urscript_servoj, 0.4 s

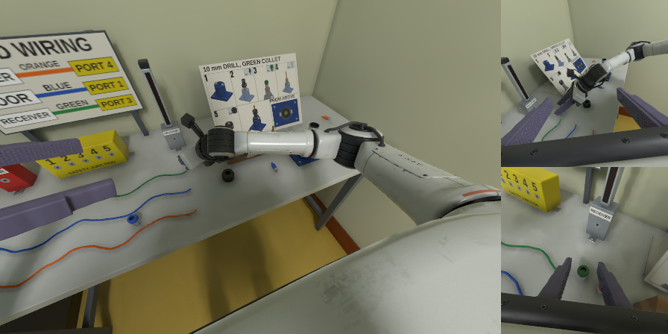R joints 69 25 -81 96 -147 57 53, 615 15 57, 67 35 -65, 46 -89 0, 52. L joints 23 43 14 139 -85 80 -5, 386 135 289, 45 -82 -36, -87 -49 3, 128. Torso joints 352. Camera 143 -29 469, 62 -25 -74, -37 -93 0
servoj([1.1963, 0.4286, -1.4148, 1.6823, -2.5625, 0.9990, 0.9316]) # right
rq_move(152) # right
servoj([0.3929, 0.7531, 0.2366, 2.4257, -1.4759, 1.3890, -0.0794]) # left
rq_move(0) # left
set_torso([0.352])

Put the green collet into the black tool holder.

servoj([1.1734, 0.4065, -1.4220, 1.6313, -2.5854, 0.9635, 0.9257]) # right
servoj([0.3926, 0.7529, 0.2369, 2.4253, -1.4755, 1.3889, -0.0803]) # left
